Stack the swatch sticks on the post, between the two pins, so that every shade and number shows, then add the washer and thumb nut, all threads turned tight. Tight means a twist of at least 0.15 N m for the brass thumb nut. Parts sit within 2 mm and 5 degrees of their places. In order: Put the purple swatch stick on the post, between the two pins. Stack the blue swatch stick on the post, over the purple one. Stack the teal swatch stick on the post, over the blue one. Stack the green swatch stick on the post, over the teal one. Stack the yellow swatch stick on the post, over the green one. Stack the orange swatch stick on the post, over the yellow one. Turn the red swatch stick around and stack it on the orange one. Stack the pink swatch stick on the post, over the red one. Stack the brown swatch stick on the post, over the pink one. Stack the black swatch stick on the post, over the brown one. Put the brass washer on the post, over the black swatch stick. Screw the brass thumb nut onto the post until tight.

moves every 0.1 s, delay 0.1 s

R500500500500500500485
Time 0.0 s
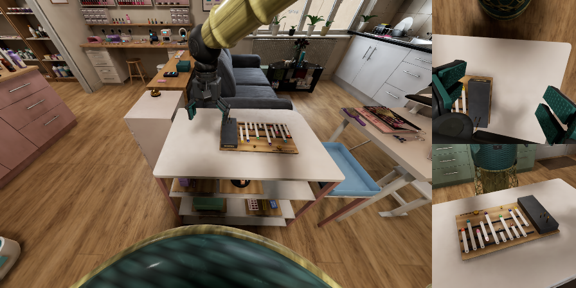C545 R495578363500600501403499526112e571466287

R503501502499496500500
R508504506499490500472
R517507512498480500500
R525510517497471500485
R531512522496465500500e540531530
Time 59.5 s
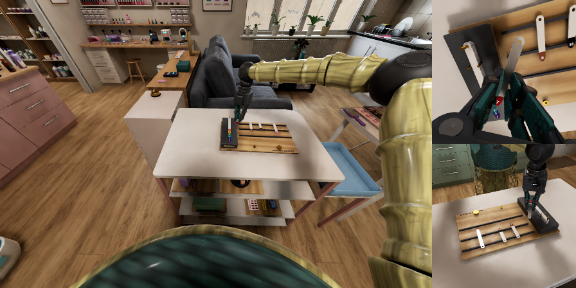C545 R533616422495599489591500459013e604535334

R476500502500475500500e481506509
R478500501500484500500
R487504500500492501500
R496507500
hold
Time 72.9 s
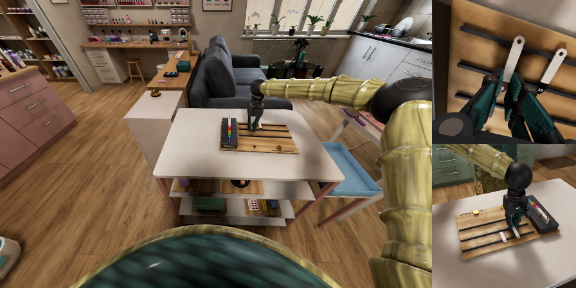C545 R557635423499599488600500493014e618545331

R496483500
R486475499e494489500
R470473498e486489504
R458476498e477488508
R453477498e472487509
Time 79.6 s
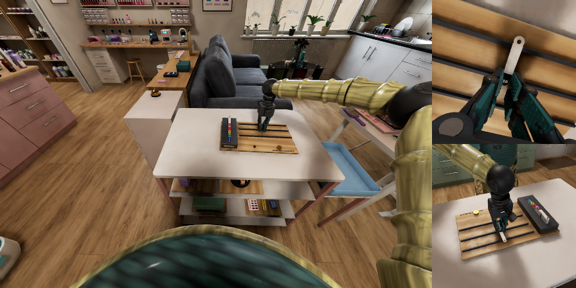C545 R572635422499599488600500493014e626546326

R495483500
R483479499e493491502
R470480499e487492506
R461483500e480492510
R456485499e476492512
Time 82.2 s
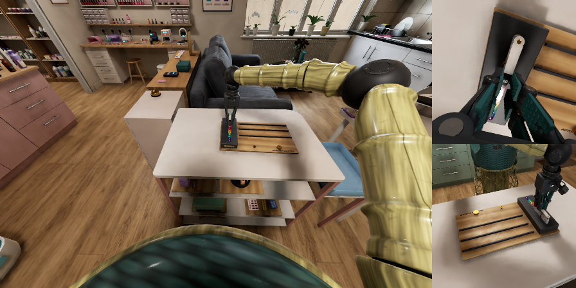C545 R523620422499599488600500493013e598538338

R500504500
R500504500
R500503500
R500502499
hold
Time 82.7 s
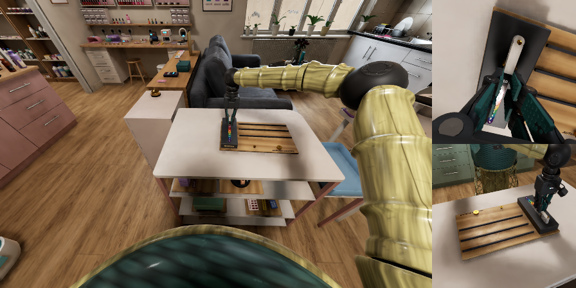C545 R523622422499599488600500493013e598539338

hold
R499500500500500500513
hold
R500500500
hold
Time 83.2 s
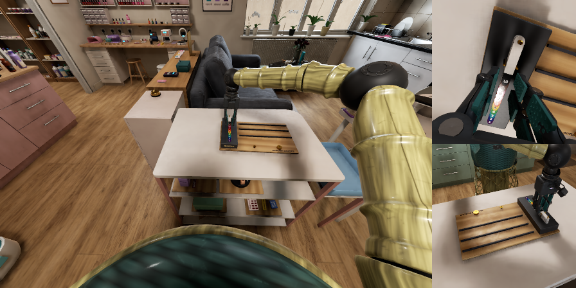C545 R523623422499599488600500493027e598539338

R501499499
R504494494499500500500
R509489488
R519492477498500500500e525493488
R528500467496500500500e535495484
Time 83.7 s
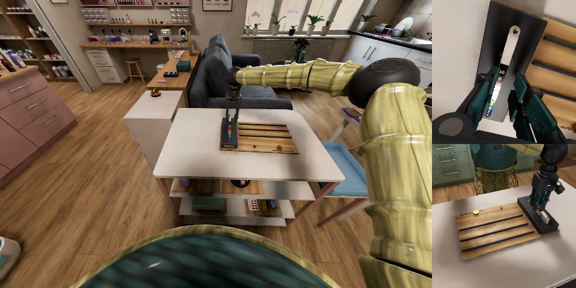C545 R528620416499599486600500493027e604536335

R532505462495500500500e539495480
R533505459495500500500e540496478
R533505458495500500500
R534505459495500500500
R533506460495500500500
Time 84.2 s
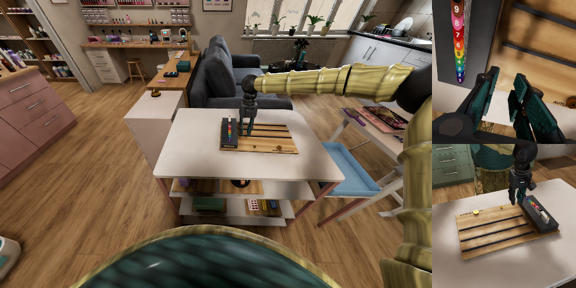C545 R545623394499598479600500493027e625533322

R530507463495500500500e533503477
R521513475
R511518487498500500500
R503513496
R500504499499500500500
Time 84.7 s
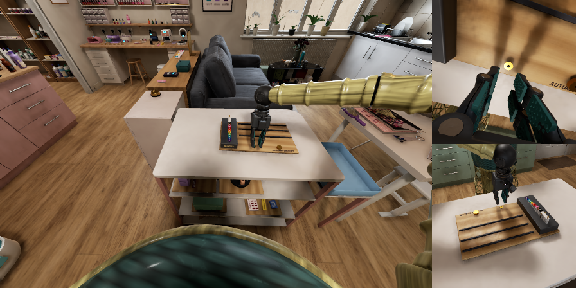C545 R555629383498597475600500493027e635536316

hold
R500500500
hold
hold
R500507501
R499513502
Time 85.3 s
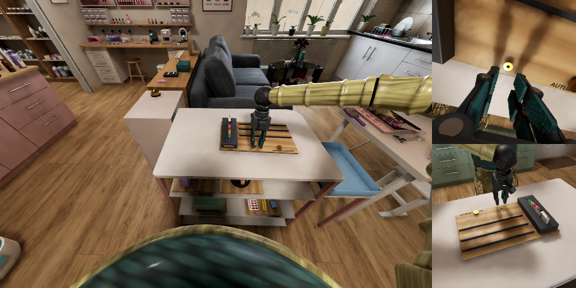C545 R555629383498597474600500493027e635536316

R499513502
R500509501
hold
hold
R500500500500500500483
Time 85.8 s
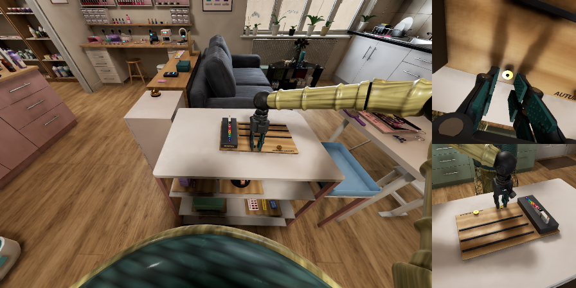C545 R555634384498597474600500493027e634538318

hold
hold
hold
R499498500
R499492500
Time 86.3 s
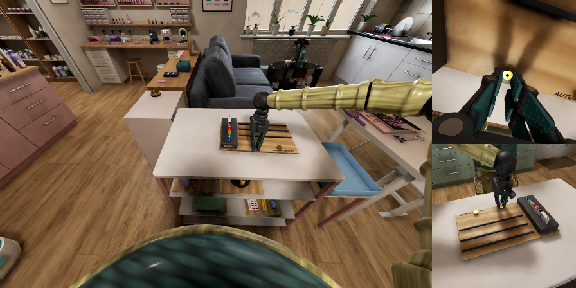C545 R555635384498597474600500493015e634538318

R499485501
R498475503e500492497
R496469508
R489474522
R480483537
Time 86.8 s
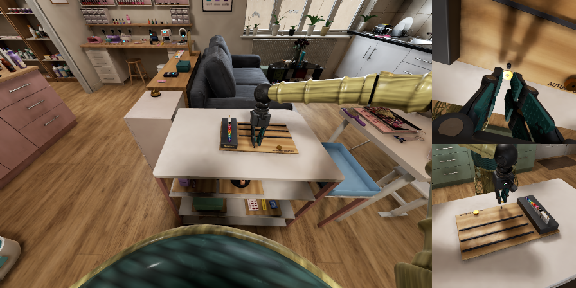C545 R553623387498597474600500493015e631534318

R476490544
R476491545e462508527
R476491545e462511526
R476493545e459510525
R475494544e456510524
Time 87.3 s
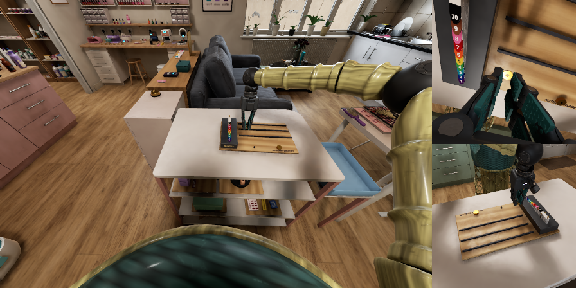C545 R541617411498596473600500493015e609538333

R474495542e454512522
R474498537e455513520
R473502530e459514517
R477503522
R482503516
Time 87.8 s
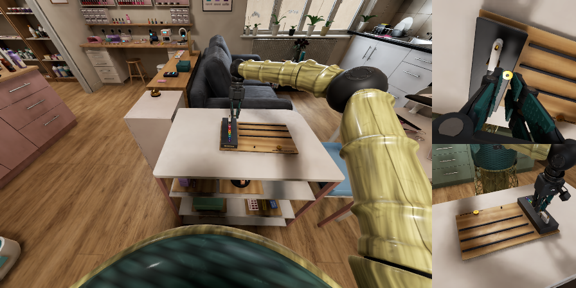C545 R528615430498596473600500493015e587545343

R490503508
hold
hold
R500499500
hold
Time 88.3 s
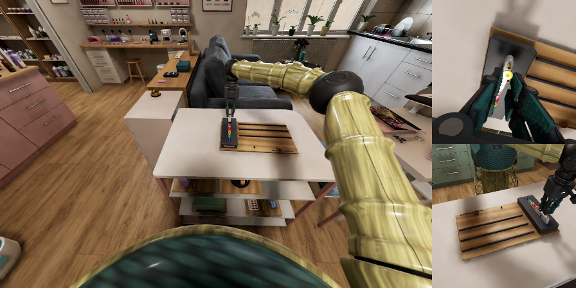C545 R524616433498597474600500493015e583546344

R500502502
R501504503
R501505503
R500504502
R499503501
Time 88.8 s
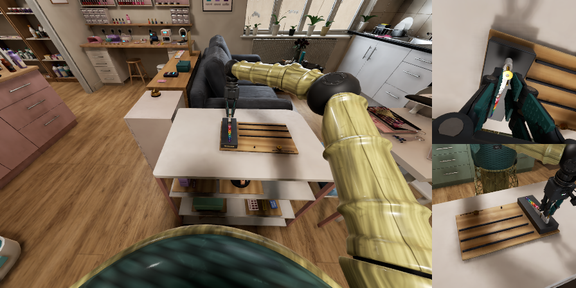C545 R524618435498596474600500493015e582547345

R499504500
R500504500
R500504500
R500503500
R500504500
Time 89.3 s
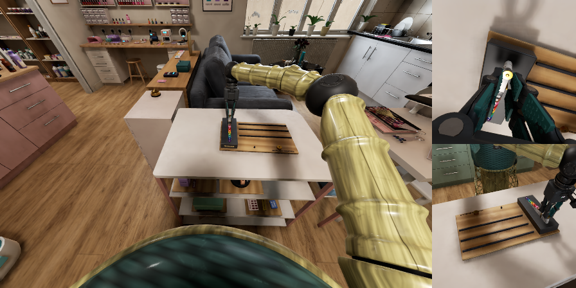C545 R524620435498597474600500493015e581548345

R500504500
R500504500
R499503500
hold
hold
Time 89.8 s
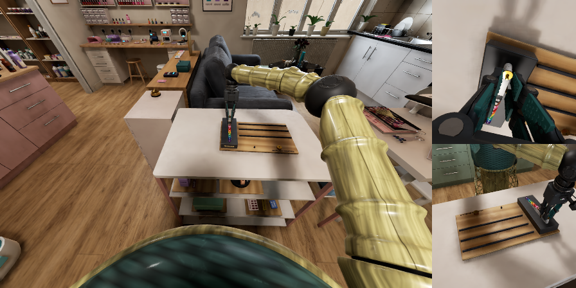C545 R524622435498597474600500493015e581549345

hold
R500500499500500500511
hold
hold
R500499500
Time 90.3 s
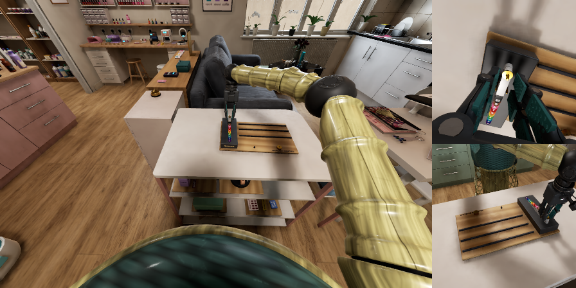C545 R524622435498597474600500493027e582549345

R502494499500500500508
R505484496501500500500
R514483489502500500500e524485491
R526492478503500500500e543483484
R537501471504500500500e555482478
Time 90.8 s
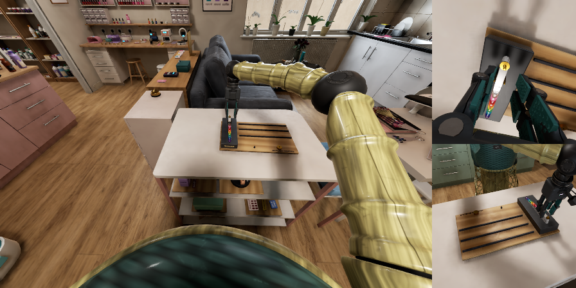C545 R529617431499597476600500493035e592543341

R541503467504500500500e558484474
R541503466504500500500e556485471
R542504466505500500500e554487469
R542504466505500500500e551488467
R542504466504500500500e548491466
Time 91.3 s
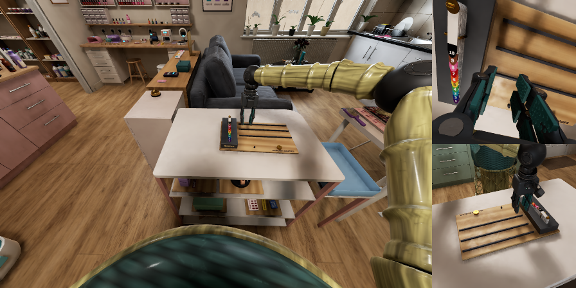C545 R551619413499599486600500493035e622535325

R542503466504500500500e545493465
R542504466504500499500e543494463
R542504466504500499500e542497462
R541504466504500500500
R539506468504500500500
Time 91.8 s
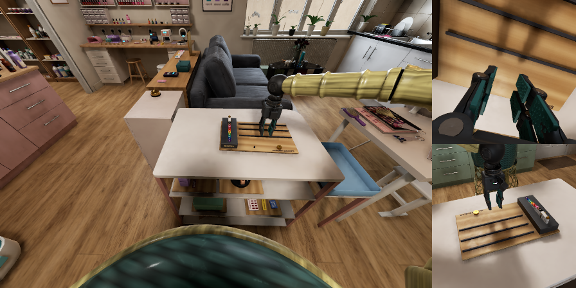C545 R573621394500600495600500493035e646532303

R536509470503500500500e533504463
R527514478502500500500e524508474
R514521489e512510490
R503518497500500499500e502509502
R499509500e499503503
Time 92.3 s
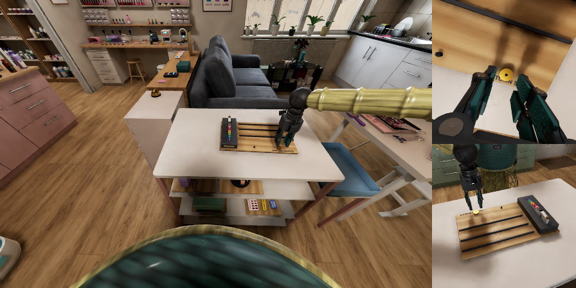C545 R587629383500600500600500493035e657536292

hold
hold
hold
R501506504
R501511506
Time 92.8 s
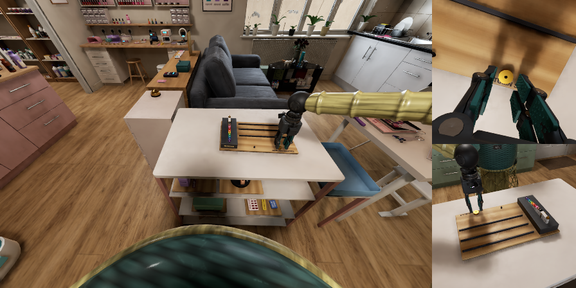C545 R587631383500600500600500493035e656536293

R501512505
R500509502
hold
hold
R500500500500500500483
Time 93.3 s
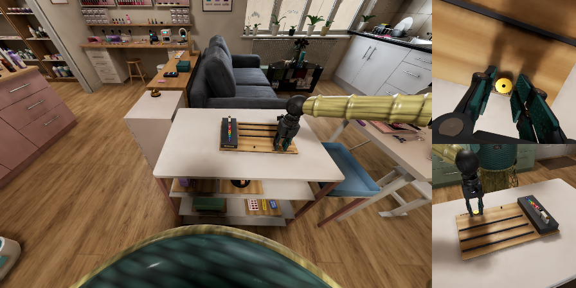C545 R588635385500600500600500493035e656537295

hold
hold
hold
R499498500
R499493500
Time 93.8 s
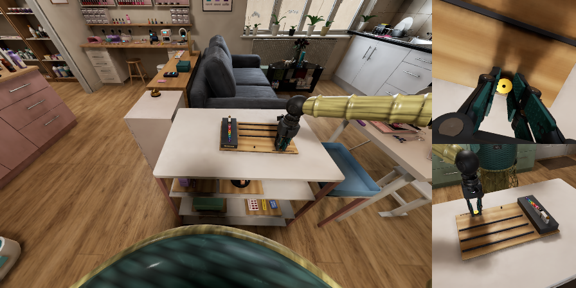C545 R588635385500600500600500493022e656537295

R499485500
R497475502e500492496
R492469506e496490499
R480474515e485489513
R467484524e475493527
